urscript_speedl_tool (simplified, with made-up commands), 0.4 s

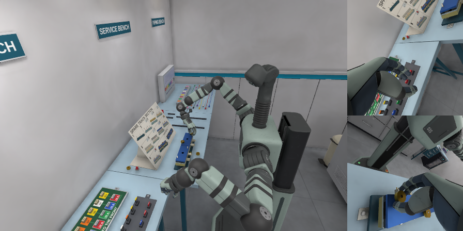R 84 755 1106, 0 100 0, 56 0 -83, 23, tips 12 20 105, 20 58 105, 5 54 106, -9 34 56. L -53 690 552, 0 100 0, 76 0 -65, 24, tips 13 -21 104, 19 -57 105, 5 -57 105, -8 -34 55. Base. Camera 842, -3 48 88, 100 6 0

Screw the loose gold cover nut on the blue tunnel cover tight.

right: speedl(in_tool([-0.002, 0.000, 0.002, 0.00, 0.00, 0.74]), a=5)
right: rq_move(247)
right: set_thumb([0.007, 0.059, -0.018])
right: set_index([-0.003, -0.033, -0.006])
right: set_middle([-0.002, -0.016, -0.010])
right: set_ring([0.000, 0.000, -0.009])
left: speedl(in_tool([-0.001, 0.000, 0.001, 0.00, 0.00, 0.00]), a=5)
left: rq_move(179)
left: set_thumb([0.000, 0.000, 0.000])
left: set_index([0.000, 0.000, 0.000])
left: set_middle([0.000, 0.000, 0.000])
left: set_ring([0.000, 0.000, 0.000])
set_base([0.000, 0.000, 0.000])
